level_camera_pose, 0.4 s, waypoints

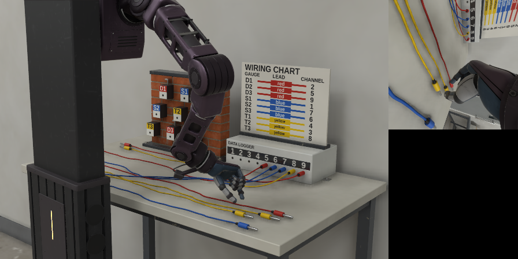R 118 510 1458, 49 76 -42, 65 0 76, 11, tips 13 22 104, 13 56 105, 6 37 62, -9 34 55, -18 33 50. Base. Camera 561, 0 22 98, 100 0 0
R529628615549576458565500576011t500500500i500500500m500500500r500500500l500500500 B500500500

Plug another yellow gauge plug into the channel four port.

R531637613549576458565500576013t500499500r500501500
